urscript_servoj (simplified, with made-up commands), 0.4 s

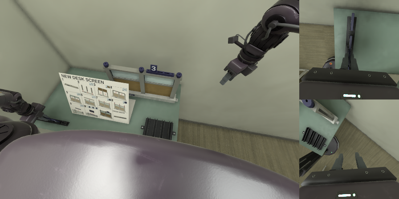R joints 123 45 -126 97 -76 21 96, 508 -269 357, 0 -1 -100, 65 -76 0, 38. L joints 58 80 -122 50 -30 31 -11, 232 724 57, 0 0 -100, 100 -1 0, 5. Torso joints 939. Base. Camera 120 15 772, 47 9 -88, 19 -98 0
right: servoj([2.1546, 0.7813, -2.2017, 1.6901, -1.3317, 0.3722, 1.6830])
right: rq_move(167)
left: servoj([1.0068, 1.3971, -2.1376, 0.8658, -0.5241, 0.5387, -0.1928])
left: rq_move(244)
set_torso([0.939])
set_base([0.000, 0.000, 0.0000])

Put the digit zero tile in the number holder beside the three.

right: servoj([2.1553, 0.7831, -2.2022, 1.6904, -1.3317, 0.3721, 1.6817])
left: servoj([1.2777, 1.6293, -2.0094, 1.1303, -0.8926, 0.3016, -0.4029])
left: rq_move(255)
set_base([0.000, 0.000, -0.0001])
